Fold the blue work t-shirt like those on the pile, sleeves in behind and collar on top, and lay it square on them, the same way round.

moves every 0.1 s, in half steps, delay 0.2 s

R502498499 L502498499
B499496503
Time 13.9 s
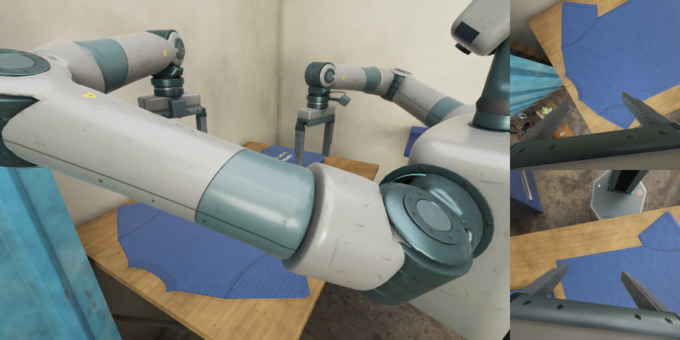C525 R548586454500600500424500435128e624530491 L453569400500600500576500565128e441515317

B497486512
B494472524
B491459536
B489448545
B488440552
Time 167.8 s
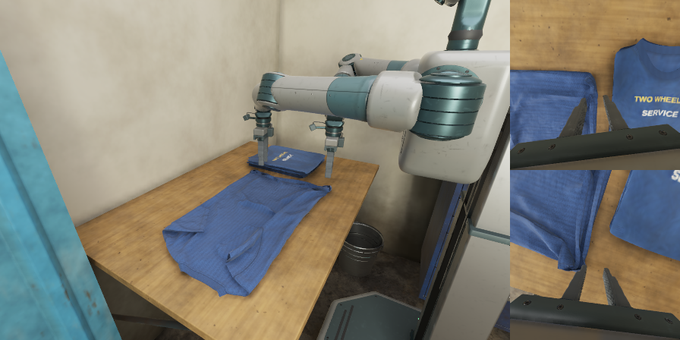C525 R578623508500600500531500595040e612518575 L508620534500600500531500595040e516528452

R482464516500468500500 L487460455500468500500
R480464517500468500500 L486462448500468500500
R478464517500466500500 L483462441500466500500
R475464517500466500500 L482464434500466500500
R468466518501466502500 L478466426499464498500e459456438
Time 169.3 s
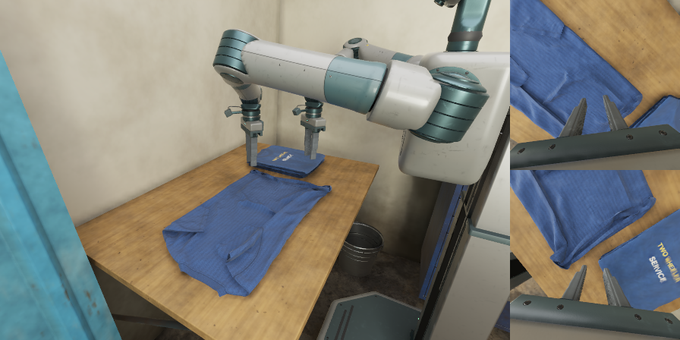C525 R557608520500600499464501593040e612503573 L495604489500600500464500593040e491504410

R428494521500464500500 L461498359500466500500e475480378
R425498521500466500500 L461502356499466498500
R424500519501466502500 L461504356499466498500
R424502519501468502500 L461508356499468498500
R424504519501468502500e451512477 L461508356498468501500e489522363
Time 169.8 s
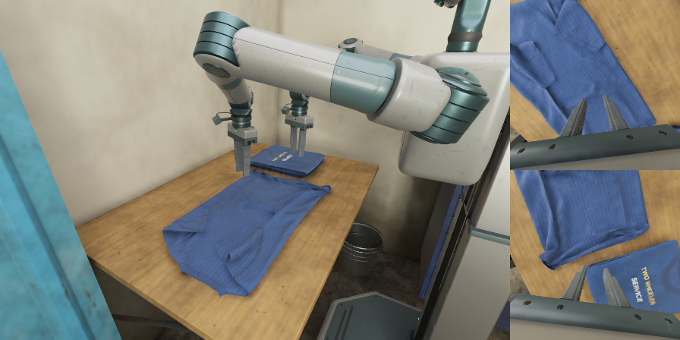C525 R543607524500600499443501582040e605504570 L487604463500600500443500582040e486500386

R425506518501468502500 L463510357498468501500e493534362
R425506518501468502500 L464512362498468501500
R428506515501470502500 L465514366499470498500e506546364
R429508517501472502500 L465514372499472498500e511548373
R434508515501474502500 L467514377499474498500e518538381
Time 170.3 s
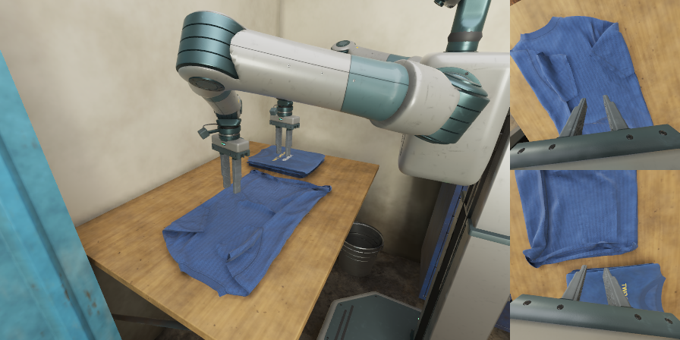C525 R528608528500600500427501568040e596507566 L480607436500600500427500569040e486504359

R438510514500474500500 L469514383498474501500
R442508513500474500500 L473512393498474501500
R450508512498476501500 L477510403498476501500e524540409
R464506508 L483508432
L491504460
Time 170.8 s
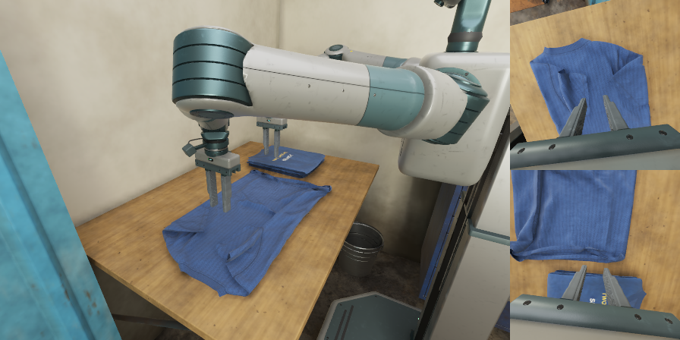C525 R516610530501600499416501555040e589511562 L473610415500600500417500555040e490510337

R494502502501496502500
hold
hold
hold
R492504491500500500520 L504500499500500500496
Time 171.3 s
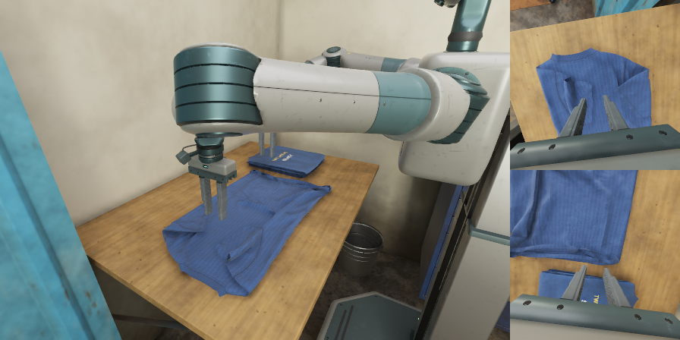C525 R513611531500600500414500551040e587512561 L472610410500600500415500552040e491514332

R481512482 L504504499
R473520473 L506506498
R468526470 L505508496
R466528471 L506508495
R468532472 L507510496
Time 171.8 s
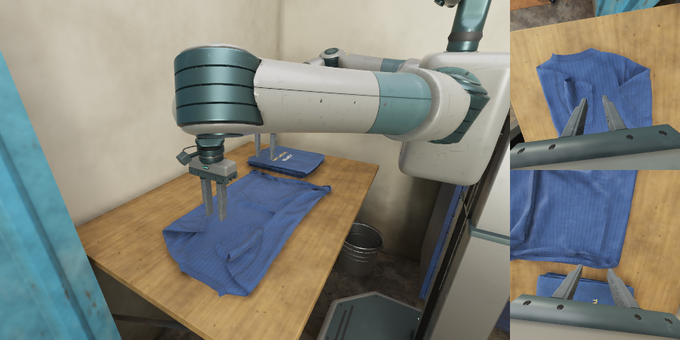C525 R509613528500600500414501551060e583514558 L472611409500600500414501552036e492514332

R468534475 L507512496
R469536477 L507512496
R469540480 L507514496
R470542484 L507516496500498500500
R470546487 L507516496
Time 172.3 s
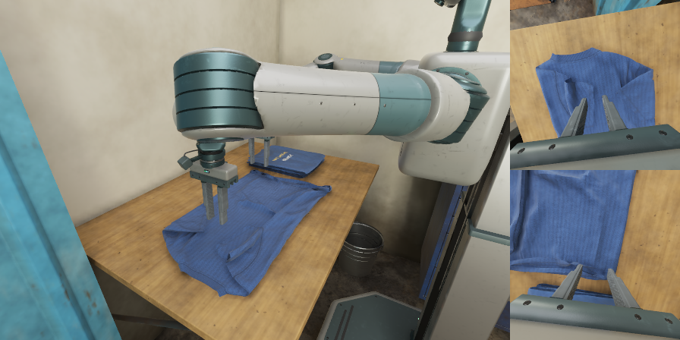C525 R503620523501600500414501551060e576520552 L473614408500600500415500552036e492515331

R471550488 L506518495
R472552492 L506518495
R479552497 L506520495
R491544514 L507520496
R508536530 L507522496
